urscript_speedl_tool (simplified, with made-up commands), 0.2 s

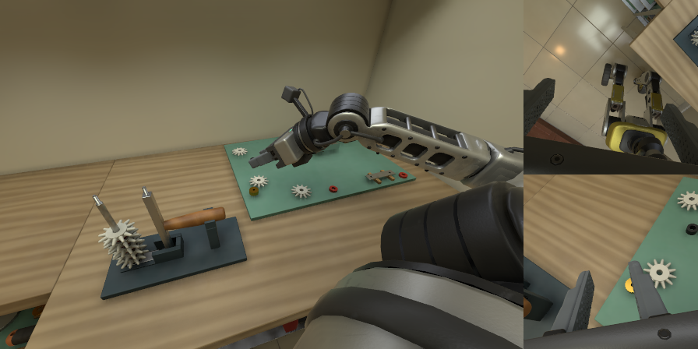R -3 255 407, -68 61 40, 51 1 86, 37. L -396 -31 -27, 0 100 0, 70 0 72, 110. Base. Head -46 37. Camera 1270, 0 60 80, 100 0 0

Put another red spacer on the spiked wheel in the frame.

right: speedl(in_tool([-0.190, 0.181, -0.087, 0.27, -0.01, -0.24]), a=5)
right: rq_move(169)
left: speedl(in_tool([0.000, 0.000, 0.000, 0.00, 0.00, 0.00]), a=5)
left: rq_move(0)
set_base([0.000, 0.000, 0.00])
set_head([0.00, 0.00])
